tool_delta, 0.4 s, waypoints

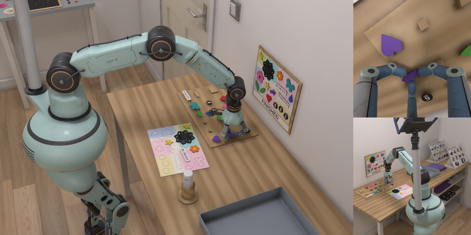R 224 1154 1232, 0 100 0, 63 0 77, 27, tips 0 -21 132, 19 11 132, -18 10 131. Base. Camera 1968, -1 65 76, 100 1 0

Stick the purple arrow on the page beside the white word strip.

R516477471500500498497t500502500i497498499m501499500 B500500500
